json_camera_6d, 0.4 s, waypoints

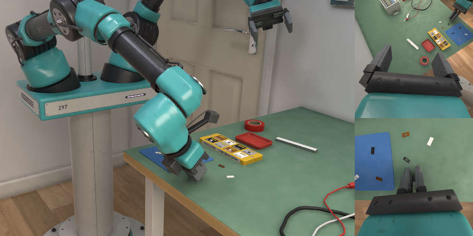R 44 122 913, 43 62 66, 66 28 -69, 10. L 286 -266 1195, 10 78 -62, -97 22 11, 94. Camera 442, 3 -94 -34
{"right": {"position": [0.044, 0.122, 0.913], "rotation": [0.611, -0.736, 0.291, 0.664, 0.276, -0.695], "gripper": 0.010}, "left": {"position": [0.286, -0.266, 1.195], "rotation": [-0.216, -0.592, -0.776, -0.971, 0.215, 0.106], "gripper": 0.094}}

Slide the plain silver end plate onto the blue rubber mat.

{"right": {"position": [0.033, 0.126, 0.904], "rotation": [0.625, -0.730, 0.277, 0.643, 0.281, -0.712], "gripper": 0.010}, "left": {"position": [0.286, -0.266, 1.194], "rotation": [-0.216, -0.592, -0.776, -0.971, 0.215, 0.106], "gripper": 0.094}}
